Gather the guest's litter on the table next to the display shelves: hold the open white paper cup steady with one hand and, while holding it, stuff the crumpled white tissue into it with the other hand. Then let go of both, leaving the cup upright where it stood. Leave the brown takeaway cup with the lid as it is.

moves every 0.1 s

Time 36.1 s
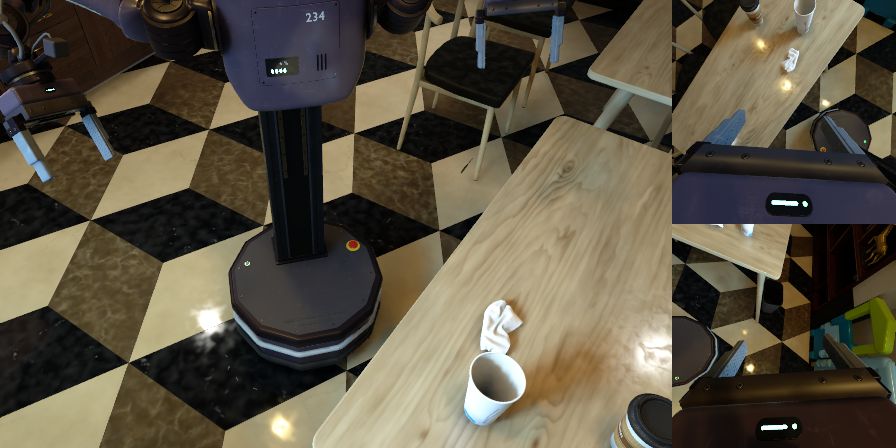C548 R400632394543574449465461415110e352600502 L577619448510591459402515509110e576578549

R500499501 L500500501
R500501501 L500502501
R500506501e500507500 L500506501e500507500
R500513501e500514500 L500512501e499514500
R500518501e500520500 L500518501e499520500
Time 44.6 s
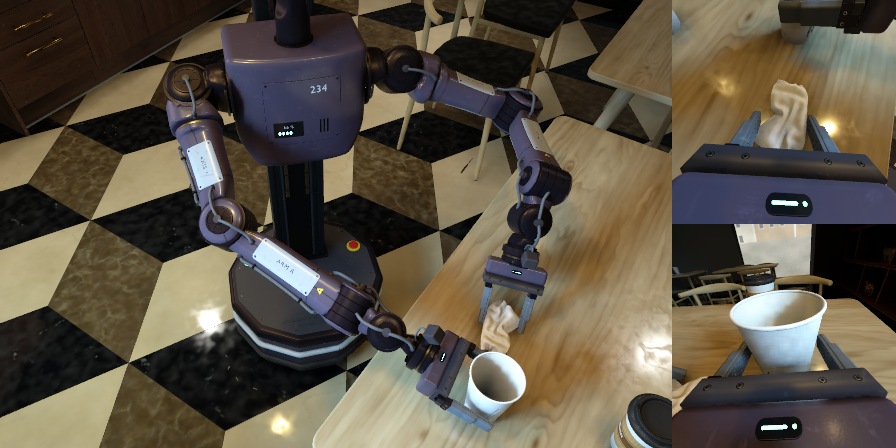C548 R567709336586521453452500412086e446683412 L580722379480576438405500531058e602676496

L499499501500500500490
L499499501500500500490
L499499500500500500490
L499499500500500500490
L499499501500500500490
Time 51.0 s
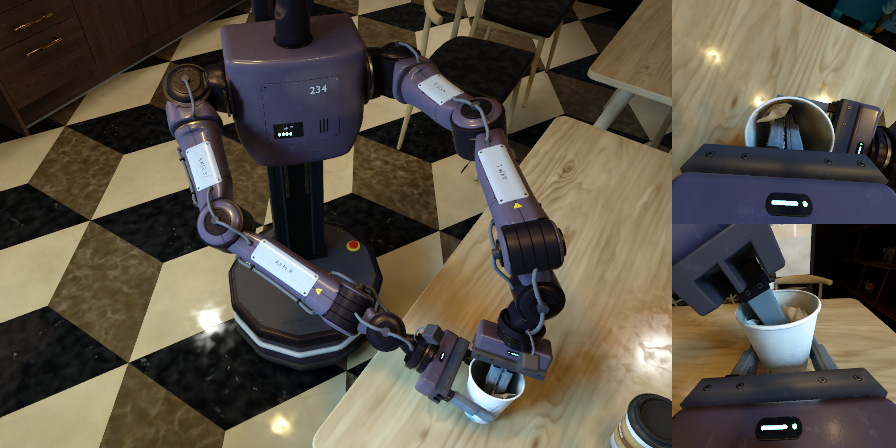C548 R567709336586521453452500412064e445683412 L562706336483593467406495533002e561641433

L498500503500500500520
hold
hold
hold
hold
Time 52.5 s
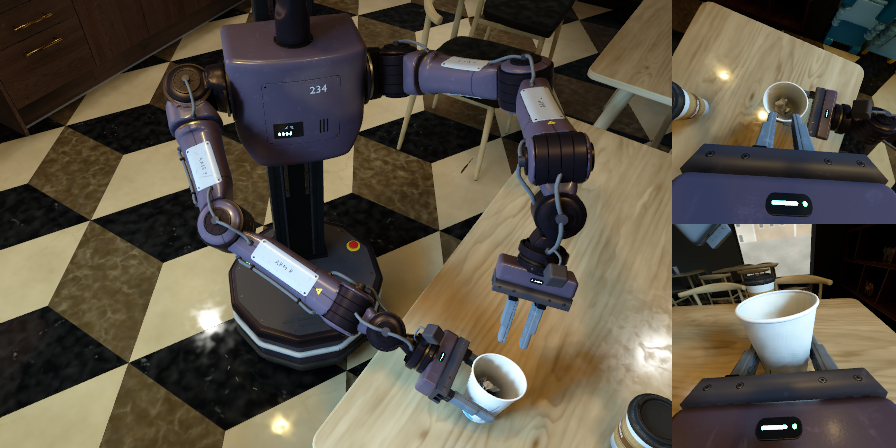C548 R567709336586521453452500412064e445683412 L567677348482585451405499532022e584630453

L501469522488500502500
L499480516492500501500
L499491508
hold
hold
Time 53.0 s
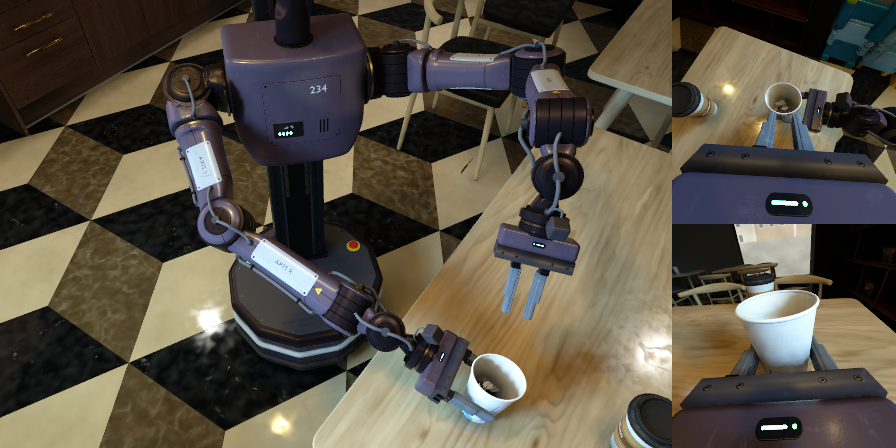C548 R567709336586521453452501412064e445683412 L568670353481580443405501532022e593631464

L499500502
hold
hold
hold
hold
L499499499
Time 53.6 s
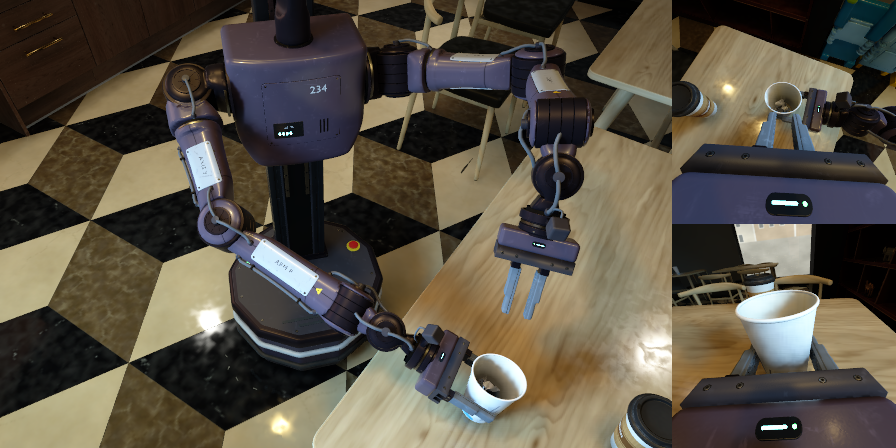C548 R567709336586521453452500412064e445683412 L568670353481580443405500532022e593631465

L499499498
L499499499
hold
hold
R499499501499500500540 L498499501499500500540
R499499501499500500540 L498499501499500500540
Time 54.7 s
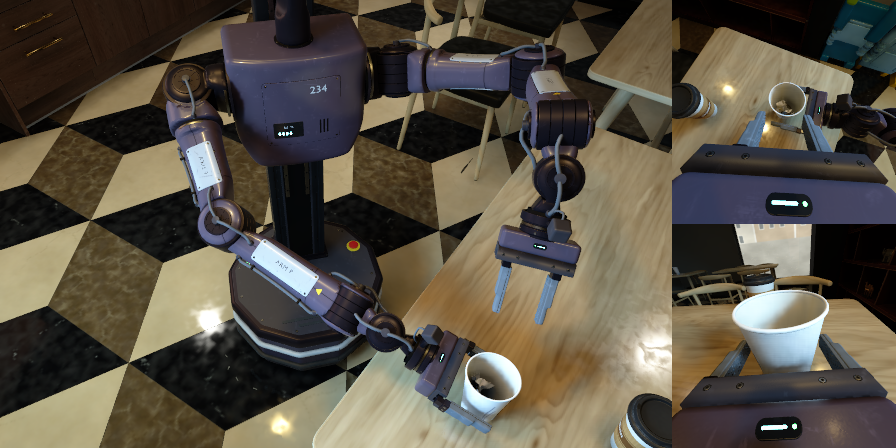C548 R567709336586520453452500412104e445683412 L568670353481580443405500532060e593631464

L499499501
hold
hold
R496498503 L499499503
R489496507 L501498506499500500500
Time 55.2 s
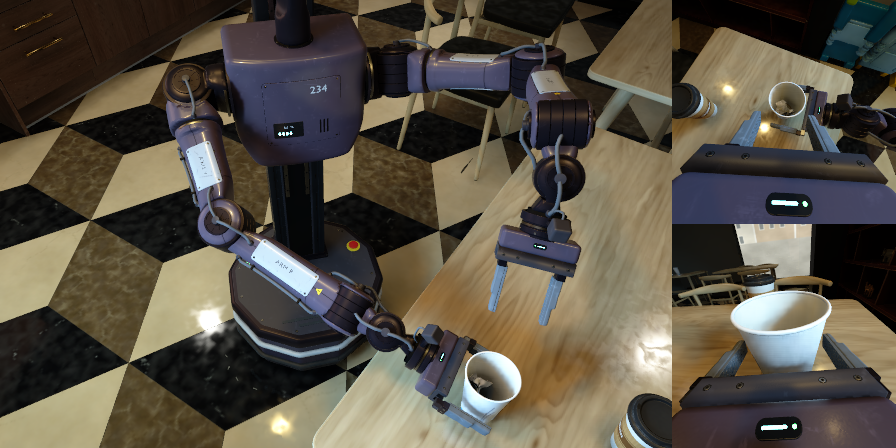C548 R567709336586520453452500412110e444684412 L568670353481580443405500532065e593631464

R480494511 L502496510
R471490517 L503494515498500501500
R465487521501499501500 L504494517497500501500
R463482522503499506500 L505494517497500501500
R465479521505499510500 L505494517497500501500
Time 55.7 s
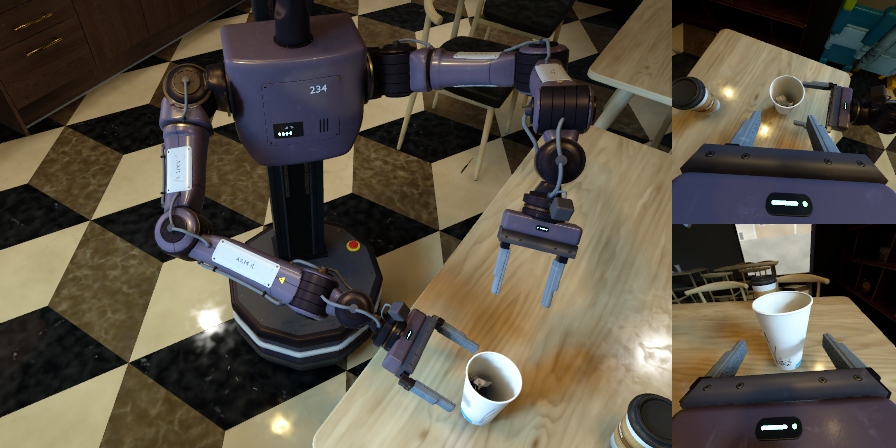C548 R551703345585525454452500412110e422686409 L570668360480577439405500532065e598634473

R467476519507499512500 L505495517497500501500
R469476517507500513500 L505495516498501501500
R475479514506500511500 L503496513499501501500
R483486510504500507500 L501497509499500500500
R491493504502500504500 L500498505
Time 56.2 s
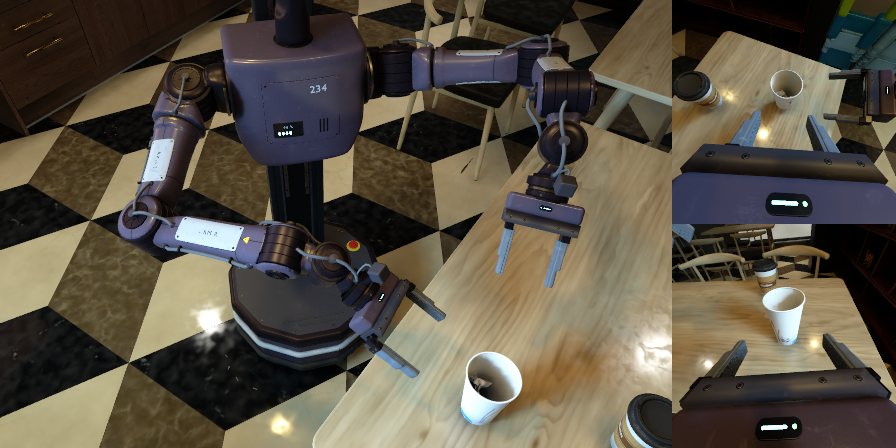C548 R537692353578545457452500412110e411676405 L573666367478574437405500532065e601636481

hold
hold
hold
hold
hold
R500499502
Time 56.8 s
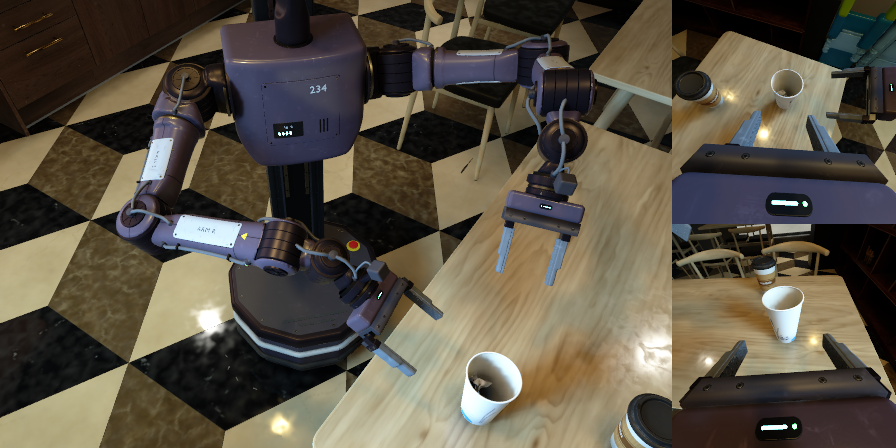C548 R536692353578547457452499412110e411675405 L573666368479574437405500532065e601637481

R501499502
hold
hold
hold
hold
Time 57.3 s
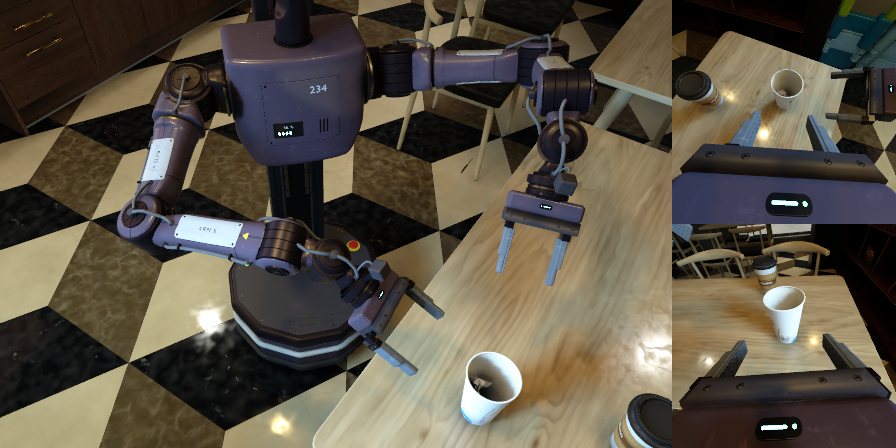C548 R537692353578547458452499412110e412675405 L573666368479574437405500532065e601637481

hold
hold
hold
hold
hold
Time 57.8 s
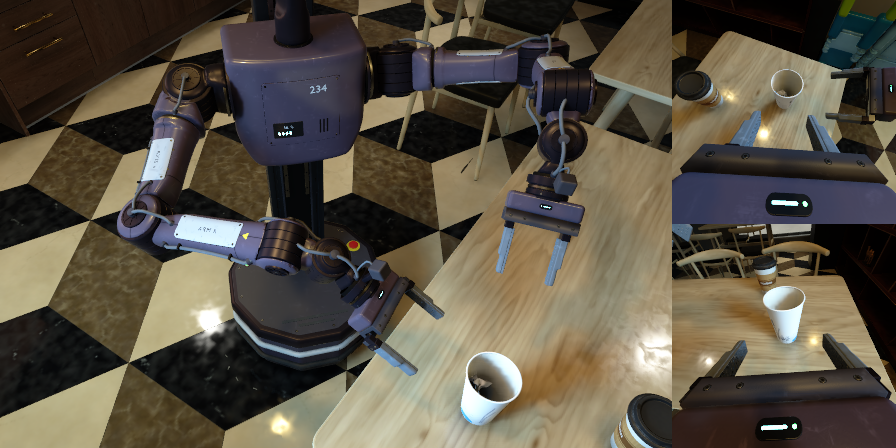C548 R537692353578547458452499412110e412675405 L573666368479574437405500532065e601637481

done
